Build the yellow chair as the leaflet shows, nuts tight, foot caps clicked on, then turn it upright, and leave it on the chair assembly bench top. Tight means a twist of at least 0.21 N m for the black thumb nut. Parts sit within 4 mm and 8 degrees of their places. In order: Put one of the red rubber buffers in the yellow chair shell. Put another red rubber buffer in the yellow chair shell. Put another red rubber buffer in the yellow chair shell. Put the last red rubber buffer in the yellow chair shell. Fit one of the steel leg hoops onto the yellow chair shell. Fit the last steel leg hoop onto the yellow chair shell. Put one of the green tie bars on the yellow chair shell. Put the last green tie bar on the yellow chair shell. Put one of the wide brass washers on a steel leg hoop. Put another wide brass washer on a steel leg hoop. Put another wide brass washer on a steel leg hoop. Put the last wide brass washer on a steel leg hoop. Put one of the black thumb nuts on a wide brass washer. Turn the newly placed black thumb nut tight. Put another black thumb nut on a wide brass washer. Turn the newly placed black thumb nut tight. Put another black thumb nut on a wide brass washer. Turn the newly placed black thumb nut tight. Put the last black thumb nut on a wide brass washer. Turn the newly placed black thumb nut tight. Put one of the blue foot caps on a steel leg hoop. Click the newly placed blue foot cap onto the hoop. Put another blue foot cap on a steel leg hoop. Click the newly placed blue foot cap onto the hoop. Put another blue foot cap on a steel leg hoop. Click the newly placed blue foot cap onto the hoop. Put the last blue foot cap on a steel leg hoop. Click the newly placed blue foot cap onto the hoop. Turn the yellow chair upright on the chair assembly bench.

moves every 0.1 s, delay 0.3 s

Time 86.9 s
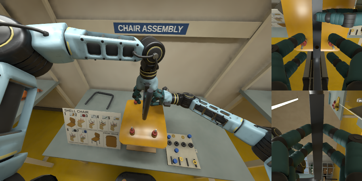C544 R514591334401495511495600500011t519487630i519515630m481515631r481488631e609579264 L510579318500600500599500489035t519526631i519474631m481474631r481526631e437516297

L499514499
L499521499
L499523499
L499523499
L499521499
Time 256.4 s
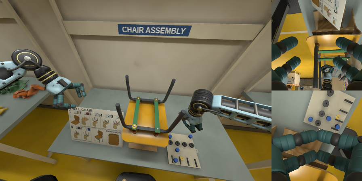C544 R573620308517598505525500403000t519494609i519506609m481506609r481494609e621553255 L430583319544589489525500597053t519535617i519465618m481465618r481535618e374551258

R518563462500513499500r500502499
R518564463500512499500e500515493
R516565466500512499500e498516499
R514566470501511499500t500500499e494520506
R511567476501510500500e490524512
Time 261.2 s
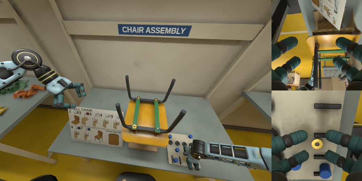C544 R589689279513599499490500401023t519480609i519520609m481520609r481479609e618574251 L430583319544589489525500597053t519535617i519465618m481465618r481535618e374551258

R500511500
R500516499
R500517499
R500516499
R500514499
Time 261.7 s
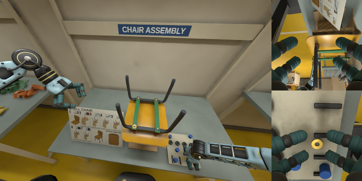C544 R589690279512599499490500401024t519480609i519521609m481520609r481480609e618574252 L430583319544589489525500597053t519535617i519465618m481465618r481535618e374551258

R500510499
hold
R500502499
Rt500505500i500495500m500496500r500504500
hold
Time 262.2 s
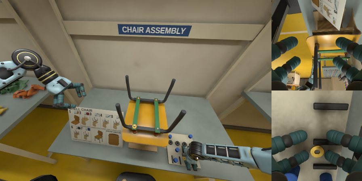C544 R589696279512599499490500401024t519480609i519521609m481520609r481480609e615578254 L430583319544589489525500597053t519535617i519465618m481465618r481535618e374551258

Rt500505500i500495500m500496500r500504500
Rt500505500i500495500m500496501r500504501
Rt500505500i500495500m500496501r500504501
Rt500505500i500495500m500501501r500499501
Rt500505500i500495500
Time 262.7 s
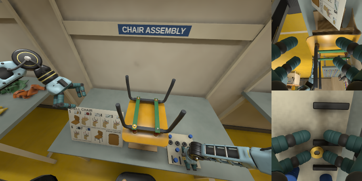C544 R589697279512599499490500401016t519484609i519517609m481517608r481483608e615578254 L430583319544589489525500597053t519535617i519465618m481465618r481535618e374551258

Rt500505500i500495500
Rt500505500i500495500
Ri500495500
Rt500500499i500499499m500498499r500502499
Ri500499498
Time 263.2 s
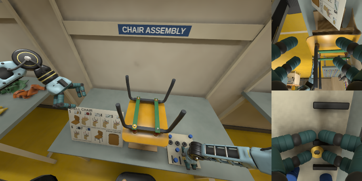C544 R589697279512599499490500401000t519493609i519509609m481516609r481485609e615578254 L430583319544589489525500597053t519535617i519465618m481465618r481535618e374551258

Rt500502499i500498498m500496499r500504499
Rt500502499
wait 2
R501497500
R501493500
R500488500
R500484499
R499479499
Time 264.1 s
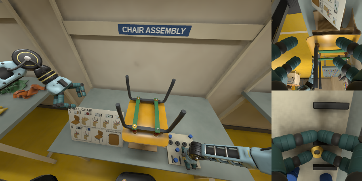C544 R589697279512599499490500401000t519494609i519507609m481515609r481486609e616578254 L430583319544589489525500597053t519535617i519465618m481465618r481535618e374551258

R500475499
R500473499
R501474499
R500481499
hold
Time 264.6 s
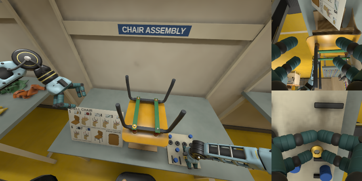C544 R589691280512599499490500401000t519494609i519507609m481515609r481486609e618574251 L430583319544589489525500597053t519535617i519465618m481465618r481535618e374551258

hold
Rt500501499
hold
hold
R500493500500499500500
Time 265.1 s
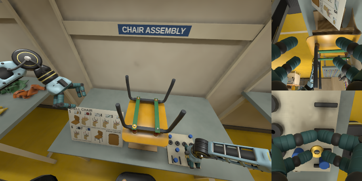C544 R589683279512599499490500401000t519494609i519507609m481515609r481486609e620571248 L430583319544589489525500597053t519535617i519465618m481465618r481535618e374551258

R500487502500497500500
R499479506500494500500e504489497
R498475510500490501500e505485497
R498471513500487501500
R497470515500484500500
R497469516500483500500
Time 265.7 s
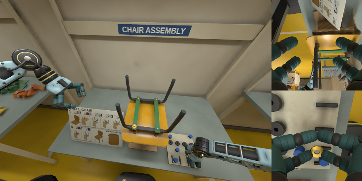C544 R589681280512599499492500400000t519494609i519507609m481515609r481486609e621569247 L430583319544589489525500597053t519535617i519465618m481465618r481535618e374551258

R497468517500483500500t500500499
R497468517500483500500i500499498
R497468517500483500500
R496468517500483500500i500499499
R496468517500483500500
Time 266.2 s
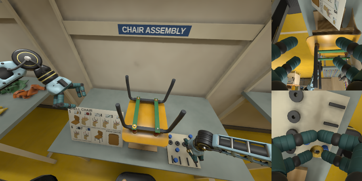C544 R588668286512599502513500401000t519494609i519507609m481515609r481486609e623564245 L430583319544589489525500597053t519535617i519465618m481465618r481535618e374551258

R495468516500484500500t500501500
R494467516500484501500
R493467515499484500500i500498499
R492467514499484500500t500502499
R492467514500484500500
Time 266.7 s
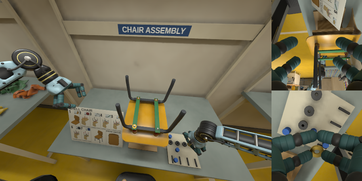C544 R586656294511599504535500406000t519494608i519507608m481515609r481486609e624560243 L430583319544589489525500597053t519535617i519465618m481465618r481535618e374551258

R491467513500485500500
R490467512500485500500
R488467512500486500500
R488468511500486501500
R487468511500486501500t500501499e498489510
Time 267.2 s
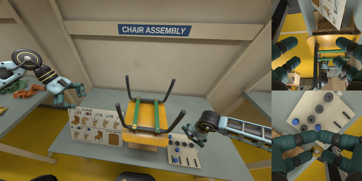C544 R584644299510599506553500415000t519494608i519507608m481515609r481486609e624557243 L430583319544589489525500597053t519535617i519465618m481465618r481535618e374551258

R487468510499486500500e498489510
R487467511500486500500
R487467510499486500500
R487467510500486500500
R487467510500486500500i500499499
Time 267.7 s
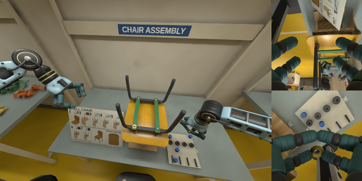C544 R579631304508599508569500427000t519494608i519507608m481515609r481486609e624554246 L430583319544589489525500597053t519535617i519465618m481465618r481535618e374551258

R487468510500486500500
R485468511500485501500
R483469511499485501500
R481471510499484501500
R478473510500483500500
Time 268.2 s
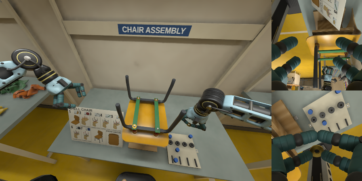C544 R573617309507599509582500443000t519494608i519507608m481514609r481486609e623550250 L430583319544589489525500597053t519535617i519465618m481465618r481535618e374551258

R475476509500482500500
R472478508500482500500
R470481507500482500500e486487523
R468484507500482500500
R467488506500482500500
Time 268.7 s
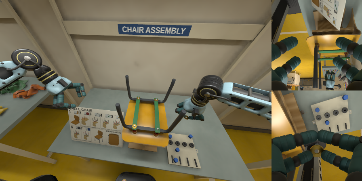C544 R566606314504599509593500463000t519494608i519508608m481514609r481486609e620547256 L430583319544589489525500597053t519535617i519465618m481465618r481535618e374551258

R466491505500482501500
R465494504500482501500
R464497503500483501500
R464499503500483501500
R464499502500483501500
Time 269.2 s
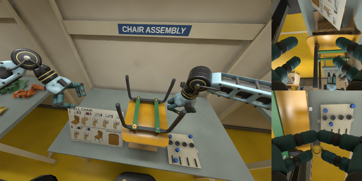C544 R554600317502600510599499485000t519494608i519508608m481514609r481486609e614542266 L430583319544589489525500597053t519535617i519465618m481465618r481535618e374551258

R464500501500483500500
R464502500500483500500
R465505498500482500500i500498499
R466508495500481501500
R469512491500480501500
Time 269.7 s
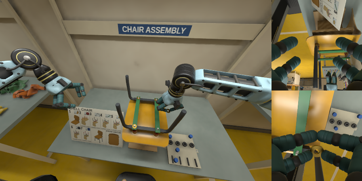C544 R539599319499600509599500511000t519494608i519508608m481514609r481486609e606541275 L430583319544589489525500597053t519535617i519465618m481465618r481535618e374551258

R472515487500481501500
R477518484500482501500e487505510
R481520482500483501500
R487519482500486500500t500501501i500498501m500497501r500504501
R491517484500489500500m500496501
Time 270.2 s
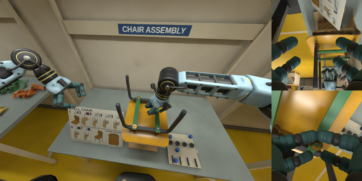C544 R525602317497600508593500536000t519494608i519507608m481513608r481487608e597542283 L430583319544589489525500597053t519535617i519465618m481465618r481535618e374551258

R495511489500493500500m500496501r500504501
R498506493500496501500m500496501r500504501
Rm500495500r500504500
Rt500502498i500497497m500498498r500502498
hold
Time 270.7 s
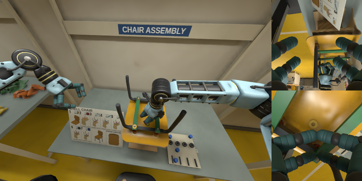C544 R519610311496600508585500552000t519494610i519507610m481509609r481492609e594545285 L430584319544589489525500597053t519535617i519465618m481465618r481535618e374551257

Rm500499498
Ri500497498
R501499499
R502499499
hold
Rt500501499i500498498
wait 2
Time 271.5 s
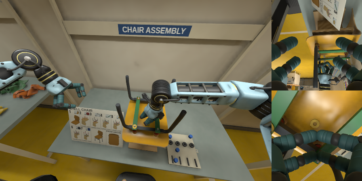C544 R519610311495600507584500554000t519495609i519507609m481507608r481493608e595545285 L430584319544589489525500597053t519535617i519465618m481465618r481535618e374551257

L501499499
R501500499t500501499 L501496499
Re499496501 L501493499e500494502
Re498493502 L501488499e500489501
Re498490502 L501484498e500484501
Re498489502 L501481498e500481501
Re498488502 L501478498e500478501
Re497487502 L501475499e500476502
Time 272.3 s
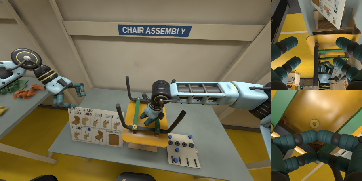C544 R519612311495600507584500554000t519494609i519507609m481507608r481493608e595546285 L430583319544589488525500597053t519535617i519465618m481465618r481535618e374551258

Rt500500499e497486502 L501473499e500473502
Ri500499498e497485502 L501472499e500472502
Re496485502 L501471499e500471501
Ri500499499e496485502 L501471498e500472501
Re496486502 L501471498e500473501
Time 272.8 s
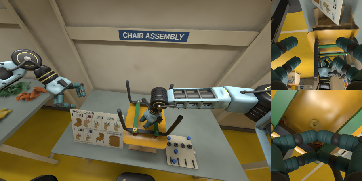C544 R519620311495600507585500553000t519494609i519507609m481507608r481493608e594550286 L430584319544589489525500597053t519535617i519465618m481465618r481535618e374551257

Re496486502 L502473498e500474502
Re496488502 L502475499e501476502
Ri500498499e496489501 L502478499e501479502
Rt500501499e497491501 L501481499e500483502
L501485499e500487501
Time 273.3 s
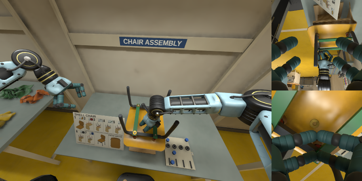C544 R519632311495600507585500553000t519494608i519507608m481507608r481493608e593555286 L430584319544589489525500597053t519535617i519465618m481465618r481535618e374551257

R501498499 L501490498e500491501
Rt500501500 L501494498
hold
hold
hold
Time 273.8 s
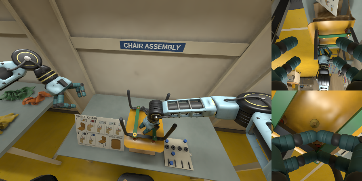C544 R519638311495600507584500554000t519494608i519507608m481507608r481493608e592558287 L431583319544589489525500597053t519535617i519465618m481465618r481535618e374551257

R499498502501492500500
R498497506502483499500t500498500i500501500m500501500r500499500
R496496510503474499500t500490501i500509501m500508501r500492501
R494495513503468499500t500492501i500508501m500506501r500494501
R493494514504464499500t500484501i500517501m500515501r500485501
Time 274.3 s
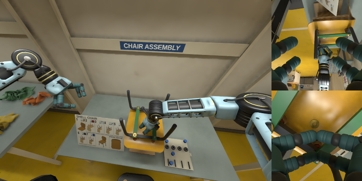C544 R519639311495600507584500555000t519494608i519507608m481507608r481493608e592558287 L430583319544589489525500597053t519535617i519465618m481465618r481535618e374551257

R493494515504463499500t500494500i500506500m500506500r500494500
R494494515504463499500t500489502i500512502m500513502r500487502
R494495515504464499500t500496500i500505500m500506500r500494500
R495499512503469499500t500489506i500512506m500513506r500487506
R496505510503475499500t500497502i500504502m500504502r500496502
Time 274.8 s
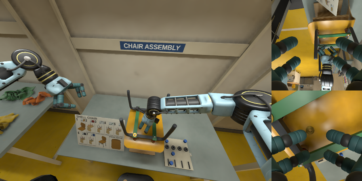C544 R516637317493599509550495586025t519479610i519521610m481519610r481481609e589556288 L431583319544589489525500597053t519535617i519465618m481465618r481535618e374551257

R498511506502484499500t500491506i500509507m500510507r500490507
R499515502t500492506i500509507m500510507r500490507
R501517500t500492506
R501517499t500496505i500506507m500506507r500494507
R501517499t500497505
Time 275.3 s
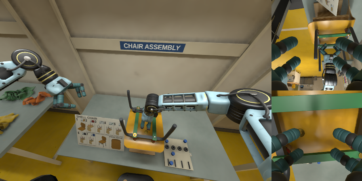C544 R514638321491599510516492598049t519467616i519532616m481532616r481468616e586556290 L431583319544589489525500597053t519535617i519465618m481465618r481535618e374551257

R501518498t500497506i500504507m500503507r500497507
R501518498t500497505
R501517498i500501503
R501512498i500500501r500499501
R501506499
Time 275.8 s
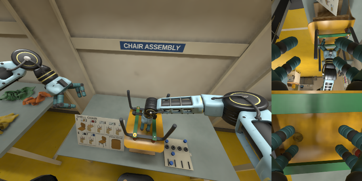C544 R514645322491599510514492599066t519459626i519541626m481541626r481459626e585560290 L431583319544589489525500597053t519535617i519465618m481465618r481535618e374551257

hold
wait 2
R501503500
R501506502
R501508502
R501508502
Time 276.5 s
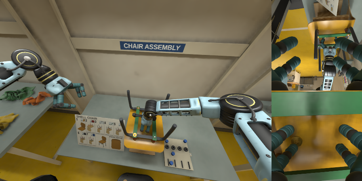C544 R514649322491599510514491599068t519458627i519542627m481542628r481458627e584562290 L431583319544589489525500597053t519535617i519465618m481465618r481535618e374551257

R501507501
R501506500
hold
hold
R501501502501500500500
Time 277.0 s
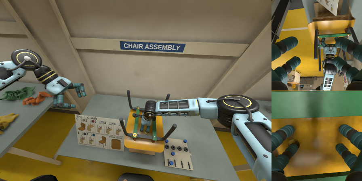C544 R514652323491599510514492599068t519458627i519542627m481542628r481458627e583564290 L431583319544589489525500597053t519535617i519465618m481465618r481535618e374551257

R502500506503500500500
R503499509504500500500
R503498511505500500500
R504498511505501500500r500504501
R504498512506501500500
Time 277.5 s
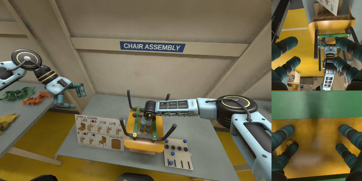C544 R514653324491599510514491599068t519458627i519542627m481542628r481456627e582564290 L431583319544589489525500597053t519535617i519465618m481465618r481535618e374551258

R504498512506501500500r500507501
R504498512506501499500
R505498512507500499500r500509501
R505499512507500499500r500510501
R505499512507500499500r500511500
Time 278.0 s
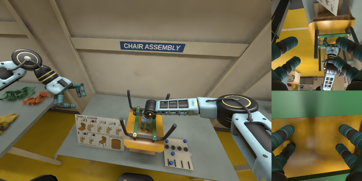C544 R515652327492598515515486598068t519458627i519542627m481542628r481453627e583564291 L431583319544589489525500597053t519535617i519465618m481465618r481535618e374551258

R505499511507501499500r500511500
R504500509r500511500
Rr500510500
hold
Rr500503501
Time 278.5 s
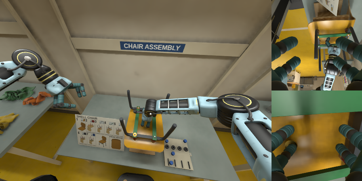C543 R517650333493597523515478596068t519458627i519542627m481542628r481456627e583563291 L431583319544589489525500597053t519535617i519465618m481465618r481535618e375551258

Rr500500501
R501500498r500498501
Rr500496501
R501498498t500501499i500500499m500500499r500495499
R501492498r500494499
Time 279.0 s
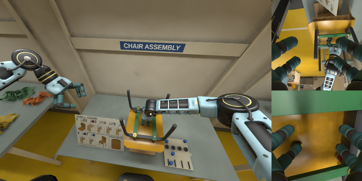C544 R517650334494597525516476596068t519458627i519542627m481542628r481465627e583563290 L431583319544589489525500597053t519535617i519465618m481465618r481535618e374551257

R501490496499500501500t500505494i500496495m500496495r500498495
R500491493497499501500t500504500i500493500m500494500r500503500
R499496489495499501500t500507499i500488498m500489498r500510498
R499500487494499501500t500504492i500496492m500496492r500503492
R499502487493499502500t500510486i500491486m500491486r500508486
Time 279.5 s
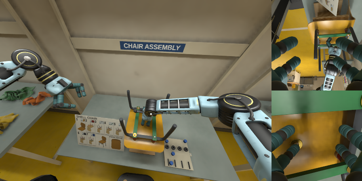C544 R517649333494596526516476596067t519459626i519542627m481541627r481461627e583562290 L431583319544589488525500597053t519535617i519465618m481465618r481535618e374551257

R499504487493499502500t500501497i500503500m500503500r500496500
R499504487493499502500t500502499i500496497m500496497r500504497
R499504487493499502500t500503496i500494492m500494492r500506492e497502501
R499504486493499502500t500508492m500493490r500507490
R498504486493499502500t500507494i500494493m500494493r500506493
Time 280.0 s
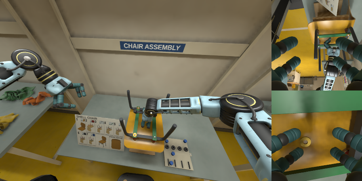C544 R516649329491598518515484598044t519470615i519530617m481530617r481469617e584562290 L431583319544589489525500597053t519535617i519465618m481465618r481535618e374551257

R499503488494500501500t500500499i500501500m500501500r500499500
Rt500502498i500496497m500496497r500505497
R500501496498500500500t500504499i500496499m500498499r500503499
R501500498t500503499i500497499r500502499
Rt500502499i500497499m500497499r500503499
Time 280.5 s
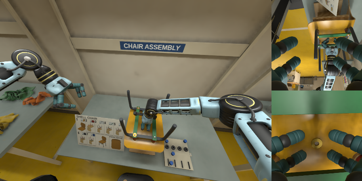C544 R515650325489599509514492599031t519476610i519524610m481524610r481476610e584563290 L431584319544589489525500597053t519535617i519465618m481465618r481535618e374551257

Rt500504498i500494497m500492497r500507497
R501500499t500501499i500498499m500498499r500502499
R501506502497500501500t500499501i500501501m500501501r500499501
R501513505494499501500t500499502m500502502
R501518506494499501500
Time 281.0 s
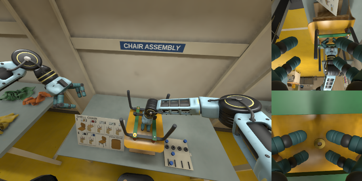C544 R515651323489599507514495599023t519480608i519519608m481520608r481481608e584563290 L431584319544589489525500597053t519535617i519465618m481465618r481535618e374551257

R501520503
R502514501
hold
R501502498
Rt500505500i500495501m500495500r500505501
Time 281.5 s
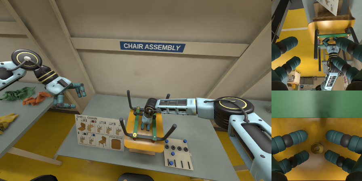C544 R515656325488599501513501599023t519480609i519520609m481520609r481480609e581567290 L431584319544589489525500597053t519535617i519465618m481465618r481535618e374551257

hold
R501500499t500505500i500495500m500495500r500505500
Rt500505500i500495500m500495500r500505500
Rt500505500i500495500m500501500r500500499
Rt500505500i500495500m500501500
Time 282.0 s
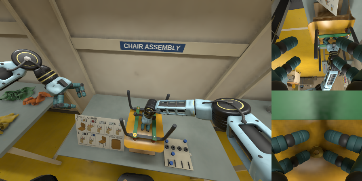C544 R515658325488599501513501599019t519483610i519518609m481518609r481482609e581568290 L431584319544589489525500597053t519535617i519465618m481465618r481535618e374551257

Rt500505500i500495500r500499500
Rt500505499i500495499
Rt500505500i500495500
Rt500501499i500499499m500498499r500501499
Rt500501499i500498498m500496499r500504499
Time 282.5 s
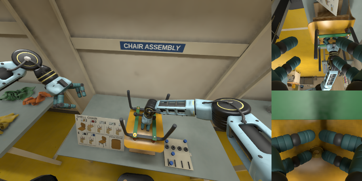C544 R515658325488599501513501599002t519491610i519510609m481515609r481484609e581568290 L431584319544589489525500597053t519535617i519465618m481465618r481535618e374551257

Rt500501498i500497498
Rm500497499
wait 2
R501497499
R501494499
R501491499
R501488499
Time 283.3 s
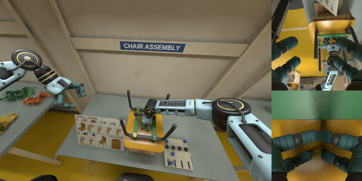C544 R515657325488599501513501599000t519494609i519507609m481514609r481485609e581568290 L431584319544589489525500597053t519535617i519465618m481465618r481535618e374551257

R501484498
R501480498
R501477499i500499498
R501475499
R500474499
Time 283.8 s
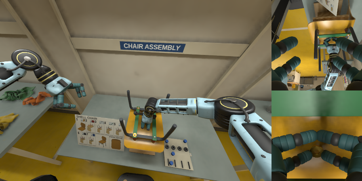C544 R515653325488599501513501599000t519494609i519507609m481514609r481485609e582566290 L431584319544589489525500597053t519535617i519465618m481465618r481535618e374551257

R501474499i500498499
R501475499
R501477499
R501484499
R501491499
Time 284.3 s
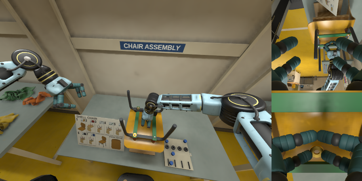C544 R515644325488599501513501599000t519494608i519507608m481514609r481485609e584561290 L431584319544589488525500597053t519535617i519465618m481465618r481535618e374551257

hold
Ri500499499
hold
hold
R500499493
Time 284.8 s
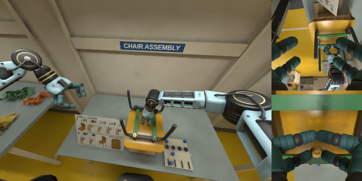C544 R515639325488599501513501599000t519494608i519507608m481514609r481485609e585558290 L431584319544589489525500597053t519535617i519465618m481465618r481535618e374551257

R500499487
R500500480500500499500
R500500475i500498499
R499500471
R499499469500500499500
R498499469
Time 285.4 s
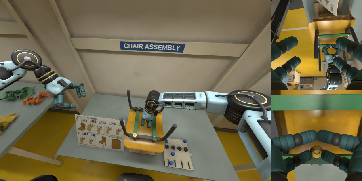C544 R515639322488599501513501599000t519494608i519507608m481514609r481485609e586558289 L431584319544589488525500597053t519535617i519465618m481465618r481535618e374551257

R499500469500500499500e501494500
R499500470500500499500e501494500
R499500470e500497500
R499499473500500499500
R500500477
